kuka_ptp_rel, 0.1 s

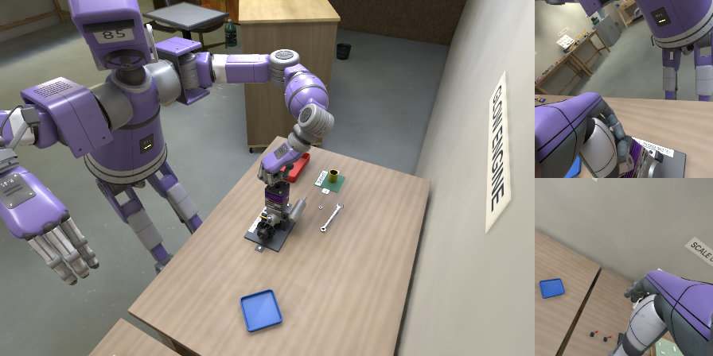R joints 29 113 21 105 105 -72 23, 447 -382 384, 0 0 -100, 100 0 0, 96, tips 15 -12 123, 21 106 124, 4 106 125, -13 107 122. L joints 118 41 -95 85 129 -82 -83, 473 121 157, 0 1 -100, 54 84 1, 0, tips 18 -36 105, 19 -57 107, 7 -43 72, -10 -41 63. Torso joints 441. Base. Camera 876 -425 796, -46 58 -68, 79 61 -1

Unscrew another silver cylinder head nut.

R: PTP_REL {A1 -0.13, A2 0.02, A3 0.01, A4 -0.11, A5 0.02, A6 0.07, A7 -0.08}
L: PTP_REL {A1 1.63, A2 3.55, A3 -2.03, A4 5.58, A5 -4.01, A6 8.20, A7 12.69}
L: SET_middle({middle_x 0.0, middle_y 0.0, middle_z -0.9})
